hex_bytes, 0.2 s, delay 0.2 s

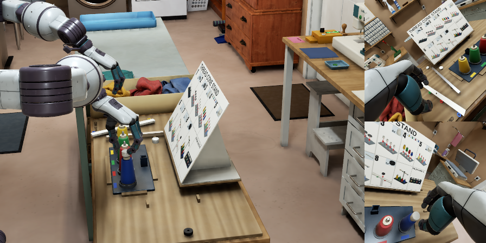R -198 798 1594, 0 100 0, 91 0 -40, 33, tips 21 31 153, 33 84 154, 9 85 154. L -308 781 2053, 1 100 0, -100 1 6, 46, tips 21 -25 153, 34 -91 155, 9 -91 155. Base. Camera 971, -1 41 91, 100 2 0

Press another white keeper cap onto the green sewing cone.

6698517D07FB7F064DB9B8008008008008008008008008008008008008008008009E1800800800800800800800800800800800800
